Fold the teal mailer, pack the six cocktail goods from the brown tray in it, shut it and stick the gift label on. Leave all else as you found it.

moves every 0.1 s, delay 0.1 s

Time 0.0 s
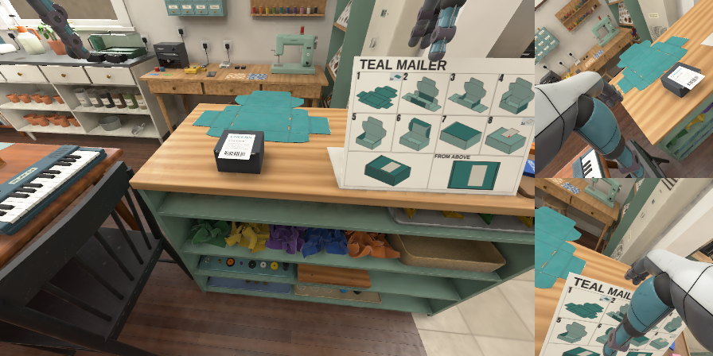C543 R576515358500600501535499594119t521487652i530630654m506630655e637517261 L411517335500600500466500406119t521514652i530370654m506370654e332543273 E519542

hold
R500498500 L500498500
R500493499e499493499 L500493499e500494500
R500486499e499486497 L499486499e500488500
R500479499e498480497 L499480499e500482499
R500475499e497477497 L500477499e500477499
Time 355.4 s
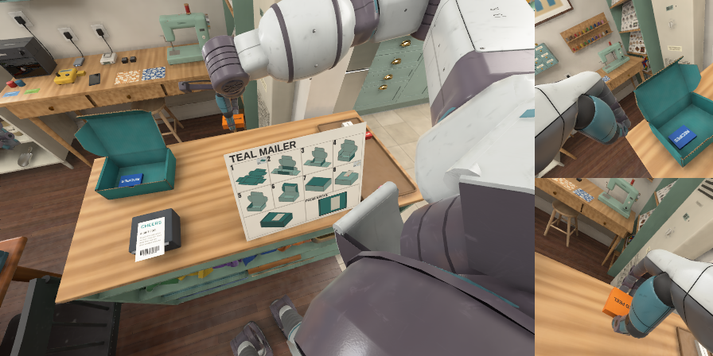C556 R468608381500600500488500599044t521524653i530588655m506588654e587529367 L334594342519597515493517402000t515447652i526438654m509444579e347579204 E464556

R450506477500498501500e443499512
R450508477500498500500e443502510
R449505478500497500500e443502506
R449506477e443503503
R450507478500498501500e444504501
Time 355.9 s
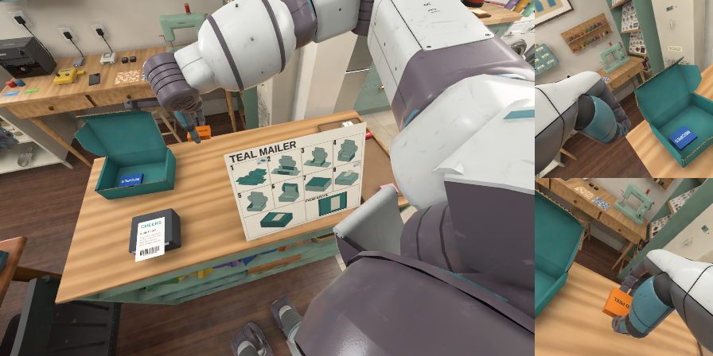C556 R441611370500600500483500599044t521524653i530588655m506588654e556528374 L334593342519597516493517402000t515447652i526438654m509444579e347579204 E464556

R449507478e444505498
R450508478e444506495
R449507478e444506492
R449508479e445508489
R449509480e446510487
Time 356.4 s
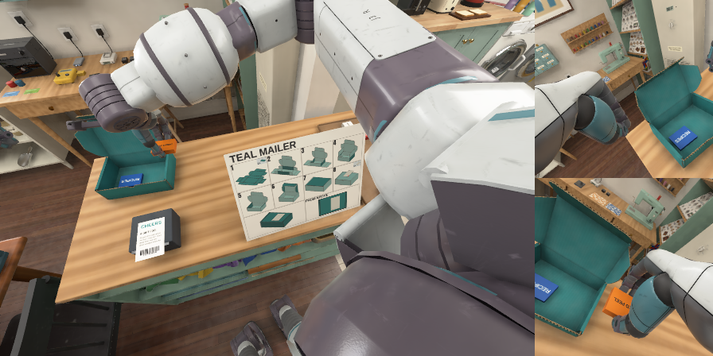C556 R414615358500600500482500598044t521524653i530588655m506588654e526531373 L334593342519597516493517402000t515447652i526438654m509444578e347579204 E464556

R448508481e448509484
R449512482e449511482
R448512484e451512480
R449515489e454514479
R450519497e458517478
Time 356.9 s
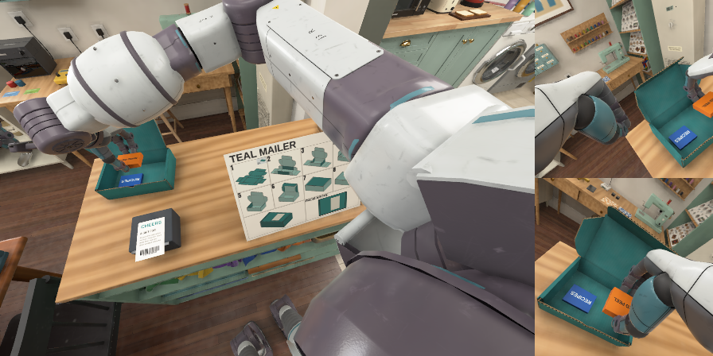C556 R386621349500600499482501598044t521524653i530588655m506588654e498536364 L334594342519597516493517402000t515447652i526438654m509444578e347579204 E464556

R458528506e466521480
R469538514e477525485
R482545517e486528489
R491546513e492528492
R496538507e495523494
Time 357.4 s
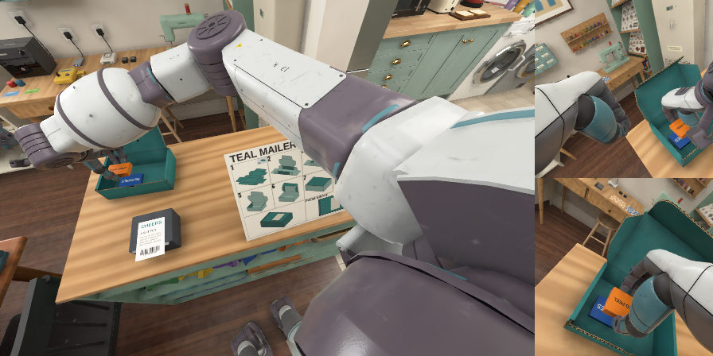C556 R368640354501600499482501598044t521524653i530588655m506588654e481548355 L334594342519597516493517402000t515447652i526438654m509444579e347579204 E464556

R499531502
R501522501
R501516501
R501510501
hold
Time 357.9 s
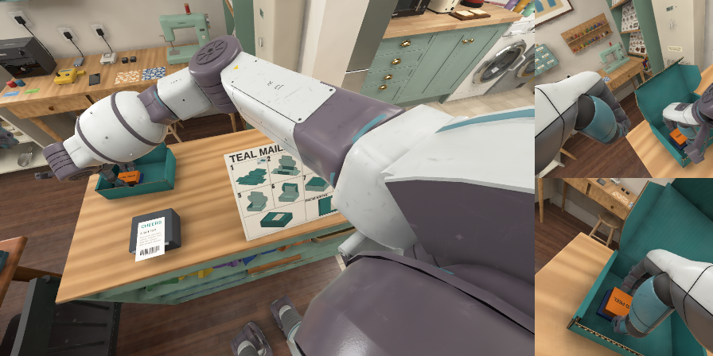C556 R367652355500600500482500598044t521524653i530588655m506588654e479557352 L334593342519597516493517402000t515447652i526438654m509444578e347579204 E464556

Rt501510499i500493499m500497500
Rt500501500i500500501m500499500
Rt500499500i500501500m500501500
hold
Rt500500499i500501500m500501500
Rt500499500i500501500m500501500
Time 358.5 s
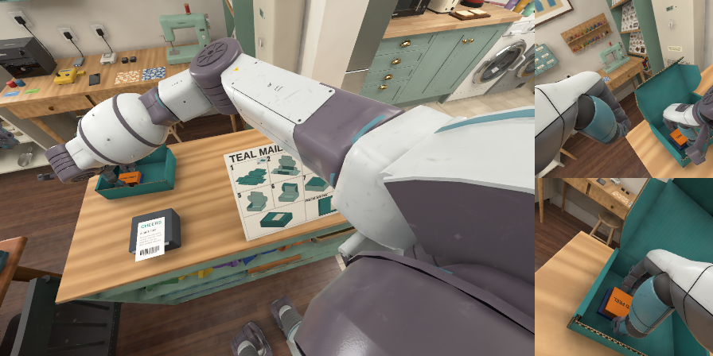C556 R368653355499600500482500598048t521521653i530589655m506590655e479558352 L334594342519597516493517402000t515447652i526438654m509444578e347579204 E464556

Rt500496500i500505500m500505500
Rt500494500i500507499m500509499
Rt501497500m500507500
Rt501500500i500503500m500503500
hold
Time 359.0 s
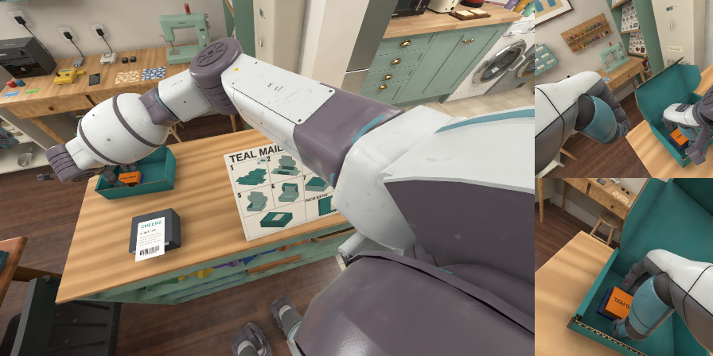C556 R368653355499600500482500598060t521517653i530597654m506598654e479558352 L334594342519597516493517402000t515447652i526438654m509444578e347579204 E464556

Rt500502500
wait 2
R500488500
R500474500e502483504
R502460499e504473507
R506454495e507471509
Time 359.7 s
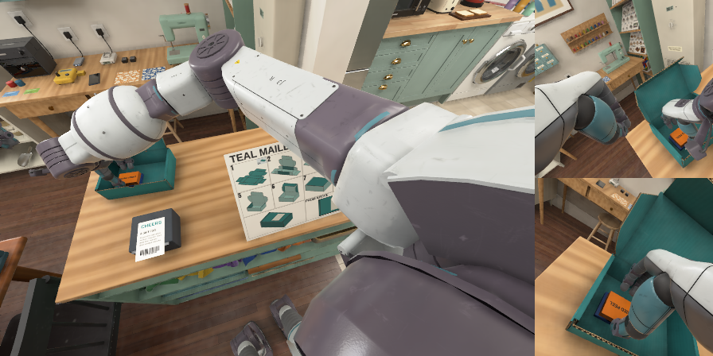C556 R368646355499600500482500598058t521519653i530597655m506597654e480555353 L334593342519597516493517402000t515447652i526438654m509444578e347579204 E464556

R513453488500500499500e511472510
R520455484e515472511
R533465488e526476516
R546478496e536483521
R553488506e544488523
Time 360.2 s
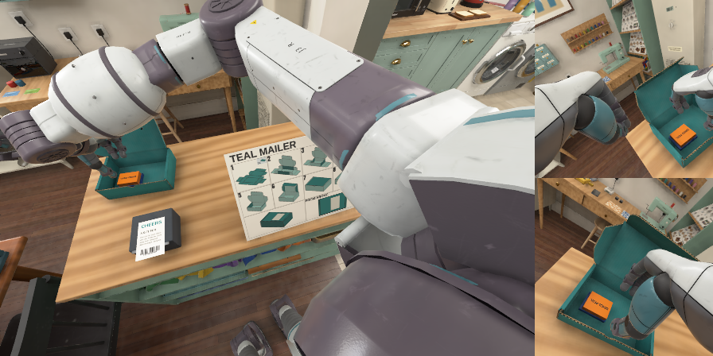C556 R379624349499600501482499598058t521519653i530597655m506597654e488540360 L334594342519597516493517402000t515447652i526438654m509444578e347579205 E464556

R554491514t500498500i500502500m500502500e548489522
R554495518t500495500i500505500m500505500e550491520
R553498519t500494500i500506500m500506500e551493518
R553499519t500495500e552495516
R552499520e553495513
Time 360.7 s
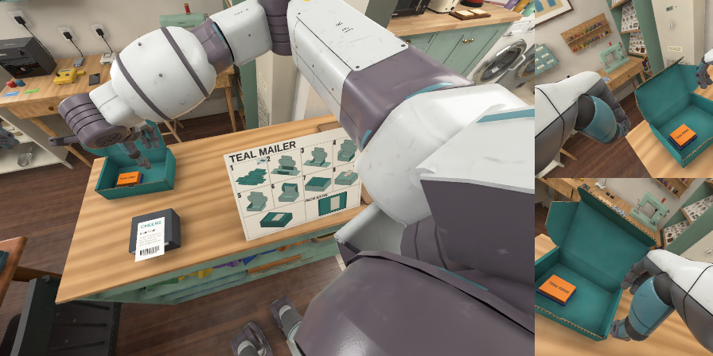C556 R407620356499600501482499598068t521514653i530602655m506602654e513535370 L334594342519597516493517402000t515447652i526438654m509444578e347579204 E464556

R552500522499504499500e551496510
R552499523499508499500e547497507
R552501522499511499500e545499505
R551501521500513499500e543500503
R550500522500513499500e543500501
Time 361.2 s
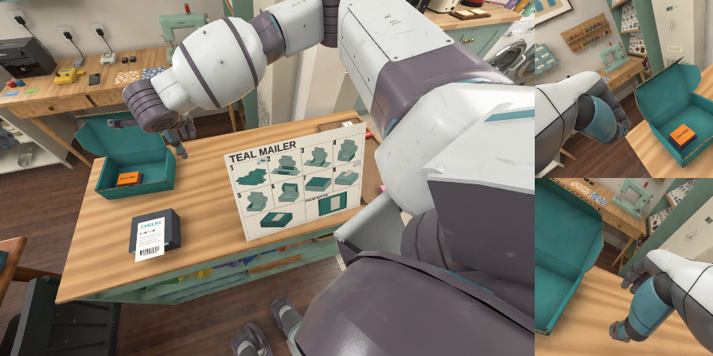C556 R435620367499600500494500600070t521513653i530603655m506603654e540533374 L334594342519597516493517402000t515447652i526438654m509444578e347579204 E464556

R551500522500513499500e543500499
R552501521500513499500e543501498
R552500521500513499500e543501496
R551501521500513499500e543501494
R551500521500513499500e543501492
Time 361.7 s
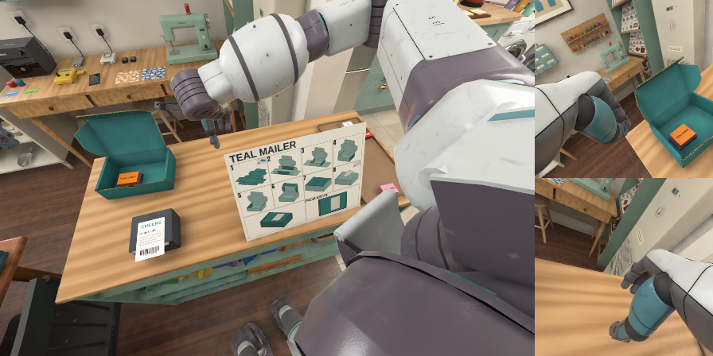C556 R462620378499600500518500598070t521513653i530603655m506603654e564534373 L334594342519597516493517402000t515447652i526438654m509444578e347579204 E464556

R551500521500513499500e543501491
R551501520500513499500e542502490
R551500520500513499500e542502488
R552500521500513499500e541502485
R552501520500513499500e540503484
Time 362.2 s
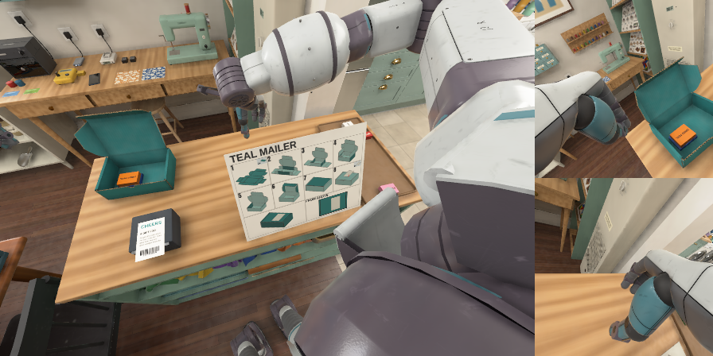C556 R490620388499600500540500591071t521513653i530603655m506603654e588535367 L334593342519597516493517402000t515447652i526438654m509444578e347579204 E464556

R552501520500513500500e540503482
R552502519500513500500e537504482
R551500520501513499500e536503481
R551500519500513499500e532504481
R551499520500513499500e532503480
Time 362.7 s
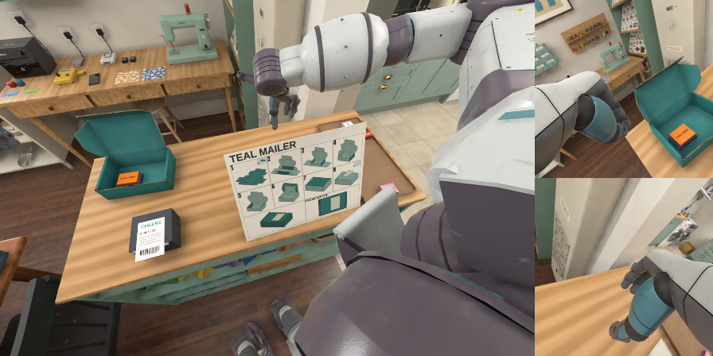C556 R518621399499600500561500579071t521513653i530603655m506603654e609537358 L334594342519597516493517402000t515447652i526438654m509444579e347579204 E464556

R552502519500513499500e530504480
R552501519501513499500e527504480
R552500520501513500500
R552501519500513500500
R552501519500513499500
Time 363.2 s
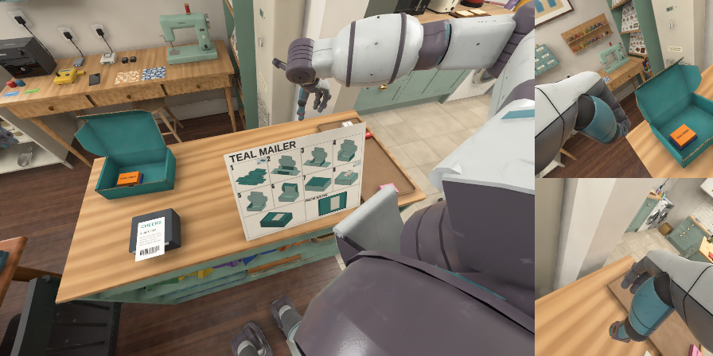C556 R546621409499600500578501562071t521513653i530603655m506603654e625539346 L334593342519597516493517402000t515447652i526438654m509444578e347579204 E464556

R552499520500513499500
R552499519500513499500
R552499518501513499500
R552498518501513500500
R552498518501512500500
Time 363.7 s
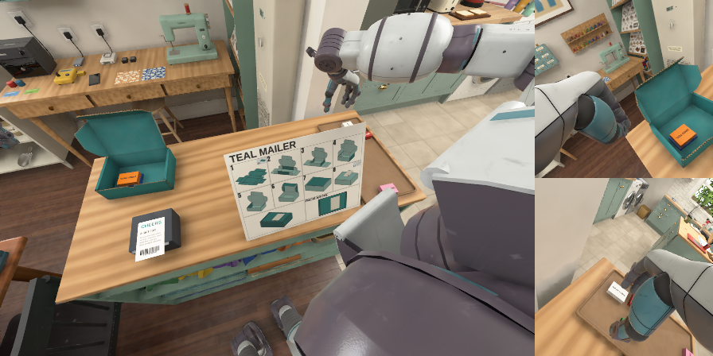C556 R574621418500600500591500542071t521513653i530603655m506603654e635541336 L334594342519597516493517402000t515447652i526438654m509444578e347579204 E464556

R550504517500508499500
R545514514
R532530510501501499500
R519541506
R508542503
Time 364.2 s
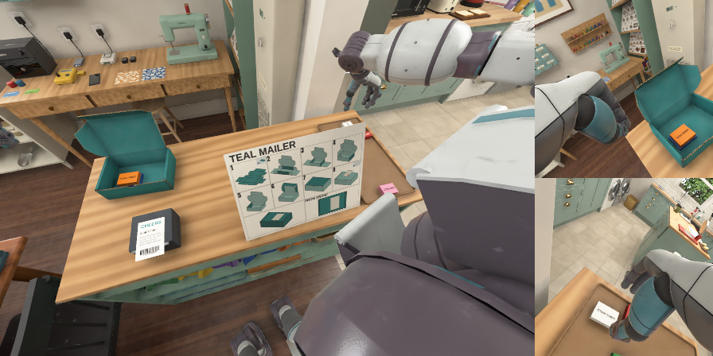C556 R596629425500600500595500532071t521513653i530603655m506604654e640542331 L334594342519597516493517402000t515447652i526438654m509444578e347579204 E464556

R502533501
R500518500
hold
hold
R499500499
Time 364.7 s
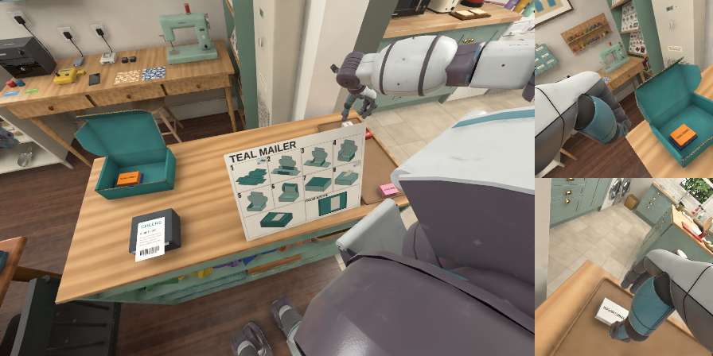C556 R598640426500600500595500532071t521513653i530603655m506604654e638543333 L334594342519597516493517402000t515447652i526438654m509444578e347579204 E464556

hold
hold
hold
R499500500
R499500500
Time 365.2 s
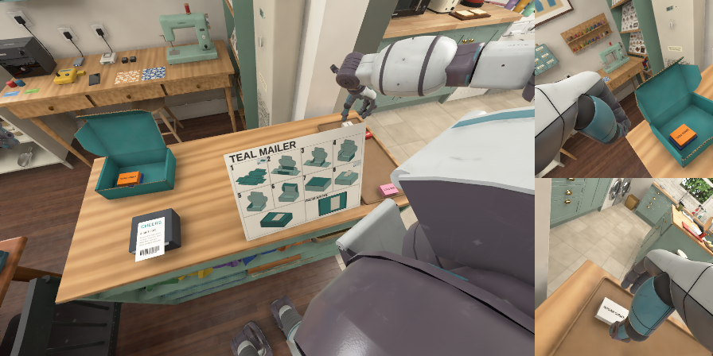C556 R597641426500600500595500532071t521513653i530603655m506604654e638543333 L334594342519597516493517402000t515447652i526438654m509444578e347579204 E464556

hold
hold
R502511498500500499500
R504521497501500498500
R503524497501500498500
R502521499
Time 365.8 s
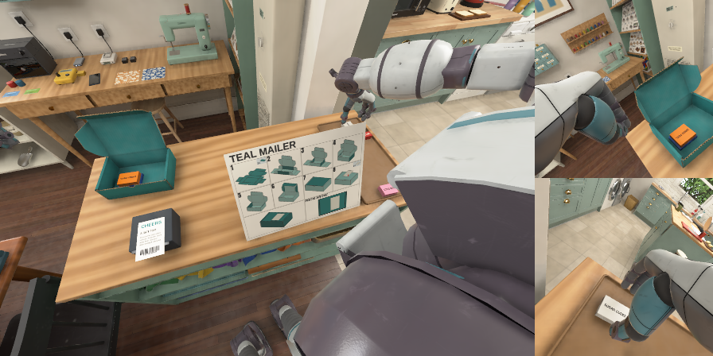C556 R598645425502600501595498532071t521512653i530603655m506604654e637544334 L334594342519597516493517402000t515447652i526438654m509444578e347579204 E464556

R500518500
R500516499
R500512500
R501509500
R500505500
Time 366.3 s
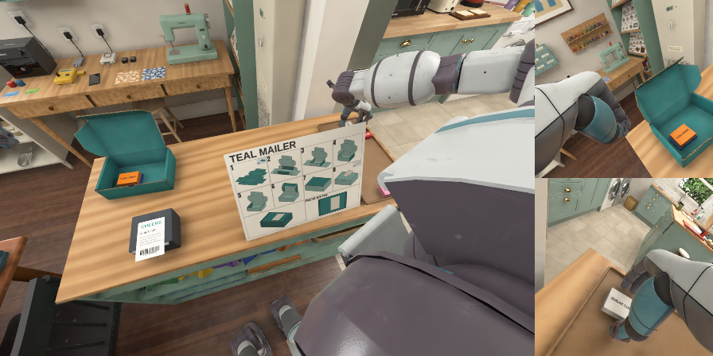C556 R598654425503600501595497532071t521513653i530603655m506604654e634546337 L334594342519597516493517402000t515447652i526438654m509444578e347579204 E464556

hold
hold
R500501500t500503500i500498500m500498500
R500501500500500499500t500507500i500495500m500495500
Rt500510500i500492500m500491500
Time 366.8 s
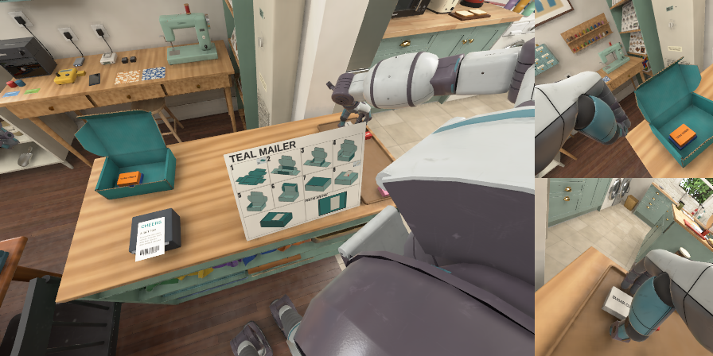C556 R598655425502600501595497532069t521513653i530602655m506603654e634546337 L334594342519597516493517402000t515447652i526438654m509444578e347579204 E464556

Rt500513500i500490500m500490500
Rt500511500i500489500m500489500
Rt500510500i500489500m500490500
Rt500508500i500495500m500495500
Rt500498500i500499500m500496500
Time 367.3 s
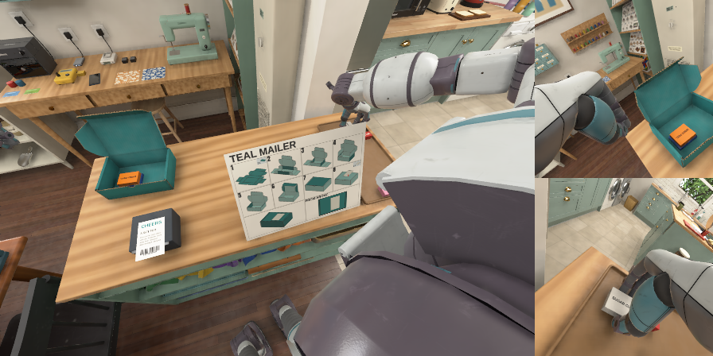C556 R598655425503600501595497532043t521524653i530587655m506588655e634546337 L334594342519597516493517402000t515447652i526438654m509444578e347579204 E464556

Rt501507499i500495499m500498499
Rt501516496i499489497m500495498
R501501500t502524494i499485496m500494497
R501497500t502523495
R501492500t502524495i500484496m501492498
R500484500
R500479500
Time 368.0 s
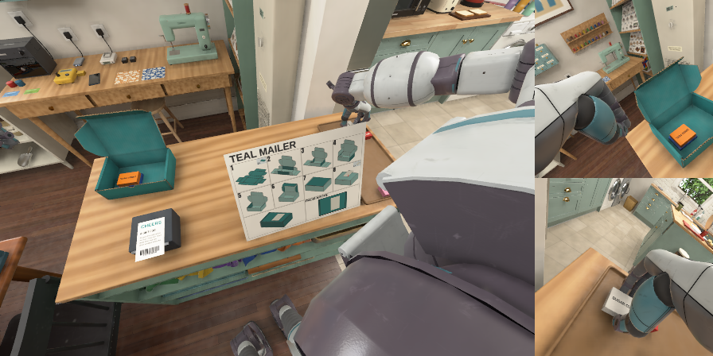C556 R598654425503600501595497532040t521526653i530586654m506586654e635546336 L334594342519597516493517402000t515447652i526438654m509444578e347579204 E464556

R499485500m500492498
R499494500
hold
hold
hold
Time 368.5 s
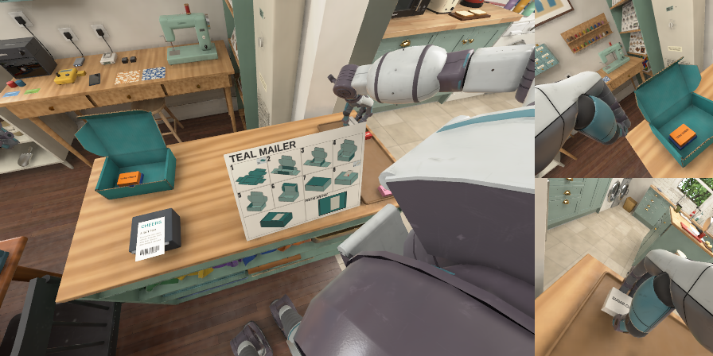C556 R598648425503600501595497532039t521526653i530585654m506586654e636545335 L334594342519597516493517402000t515447652i526438654m509444578e347579204 E464556

hold
R501500499
hold
R501500500
hold
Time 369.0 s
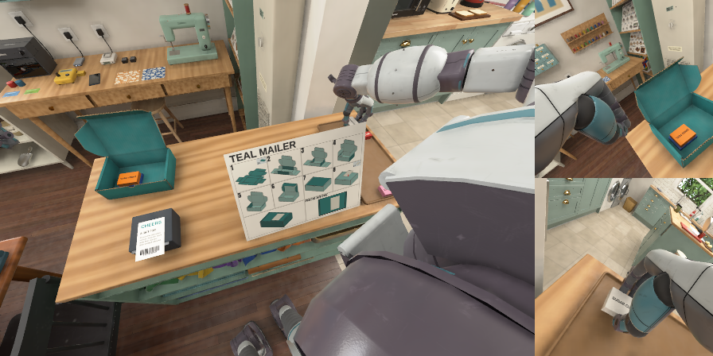C556 R599648425503600501595497532039t521526653i530585654m506586654e636545335 L334594342519597516493517402000t515447652i526438654m509444578e347579204 E464556

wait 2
R498481499
R496462499
R490450497
R482451493499499500500
R469461490499494500500
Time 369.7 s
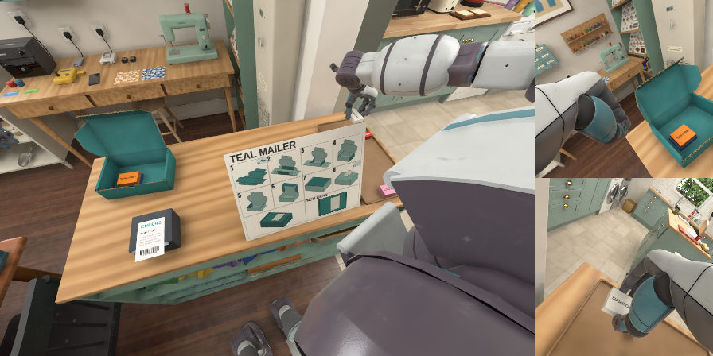C556 R597635424503600502595497532039t521526653i530585654m506586654e639543331 L334593342519597516493517402000t515447652i526438654m509444578e347579204 E464556

R457475487499489500500
R449487485499487500500
R446493483499486500500
R446497481499486500500
R447498481499486501500e485497516
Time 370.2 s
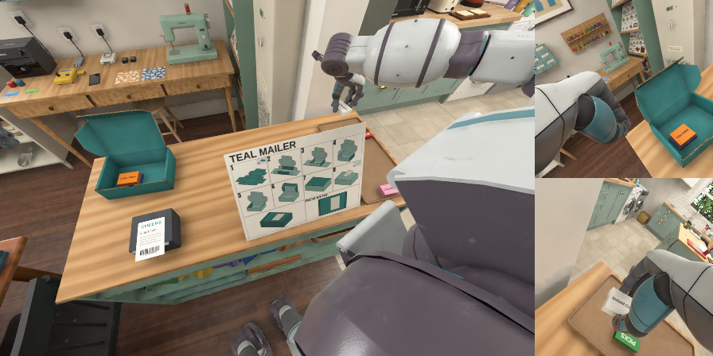C556 R574622417503600502587497549039t521526653i530585654m506586654e637542334 L334594342519597516493517402000t515447652i526438654m509444578e347579204 E464556

R447498482499487501500
R445498481500486501500
R445500480499486500500
R447500481499487500500
R447498482499487501500
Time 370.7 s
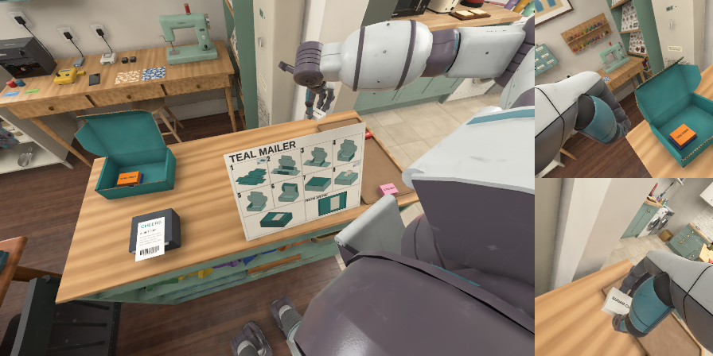C556 R546621408503600502572497569039t521526653i530585654m506586654e628542343 L334594342519597516493517402000t515447652i526438654m509444578e347579204 E464556

R447498481499486501500e473496521
R447499481499486501500
R447499481500487501500
R447500480499487501500
R448500481499486501500e467499519
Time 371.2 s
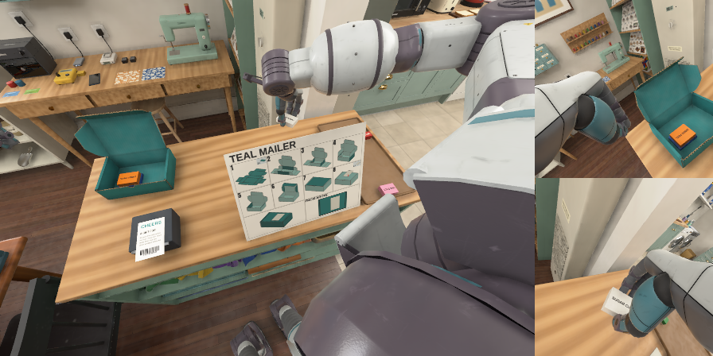C556 R517621398502600502553498585039t521526653i530585654m506586654e613541355 L334594342519597516493517402000t515447652i526438654m509444578e347579204 E464556

R448499481500486501500e464497519
R448498480500487501500e462498518
R448500479499487500500e460500517
R447499479499486500500e460500516
R448500479499486501500e459500514
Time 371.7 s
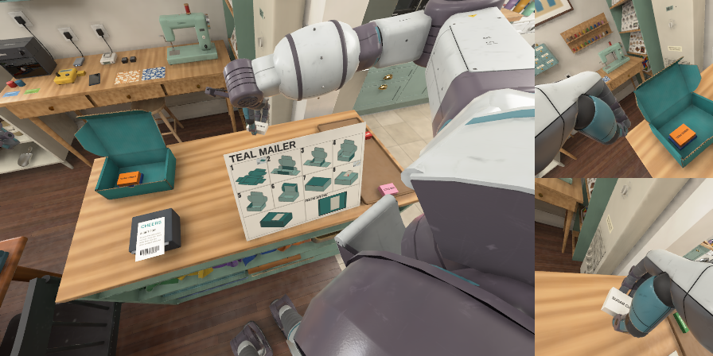C556 R489621388501600501530498595039t521526653i530585654m506586654e593541366 L334594342519597516493517402000t515447652i526438654m509444578e347579204 E464556

R448500478499487501500e459500513
R448498478500487501500e458499511
R448499478500486501500e457500509
R449501477500486501500e458501507
R449499477499487501500e457501506
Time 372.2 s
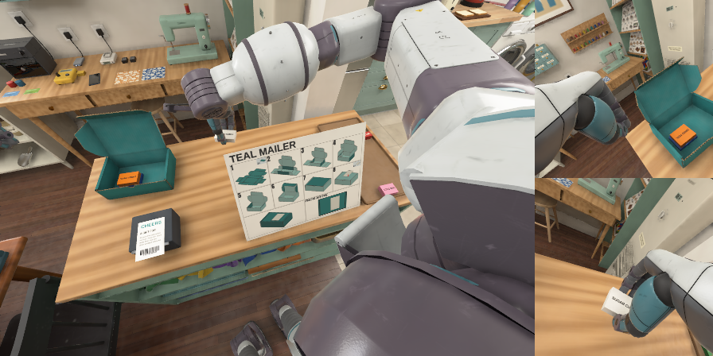C556 R461620377501600501506499600039t521526653i530585654m506586654e569541373 L334594342519597516493517402000t515447652i526438654m509444578e347579204 E464556

R450499476499487501500e457500504
R450501475499487501500e456501502
R449500475500491501500e453502500
R449500476500495501500e448503497
R449502476e445505495
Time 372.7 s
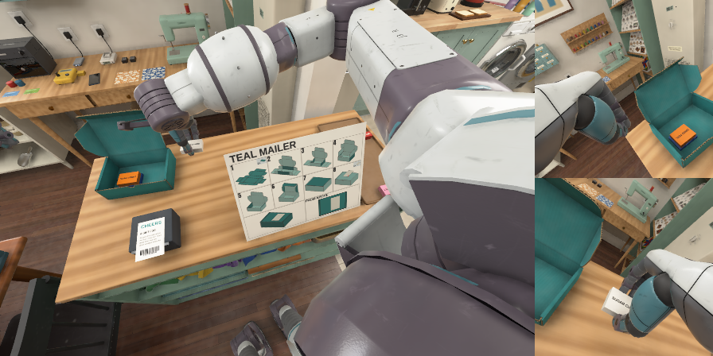C556 R434620364500600500484500599039t521526653i530585654m506586654e545541375 L334593342518597516493517402000t515447652i526438654m509444578e347579204 E464556

R448503478e445506492
R448506480e445507489
R448508485e448508487
R451515495e454512487
R456524506e463516487
